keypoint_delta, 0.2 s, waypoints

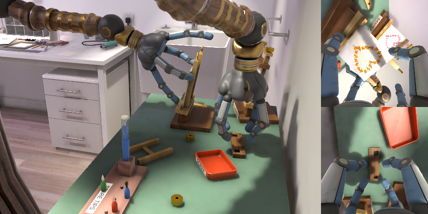R 221 416 814, 0 100 0, -60 0 80, 66, tips 0 -43 179, 43 0 178, 0 43 178, -43 0 179. L 97 289 982, 89 41 -22, 24 -1 97, 111, tips 0 65 179, 116 0 177, 0 -65 178, -115 0 177. Camera 1283, 0 39 92, 100 -1 0

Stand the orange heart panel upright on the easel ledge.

R499500500501499499501500499t500500500i500500500m500500500r500500500 L500504500496500486503499514t500465489i501500500m500550482
